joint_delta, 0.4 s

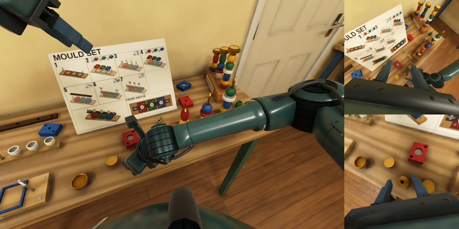R joints 82 8 -106 108 -131 54 55, 368 136 51, 28 49 -83, 87 -49 0, 51. L joints 91 59 -47 119 -86 97 30, 428 214 379, 50 -30 -81, -50 -86 1, 51. Torso joints 418. Base. Camera 111 4 499, 71 4 -70, 5 -100 0

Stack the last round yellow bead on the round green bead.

R475495476478465479509500 L499501500501499499500500 T501 B500500500
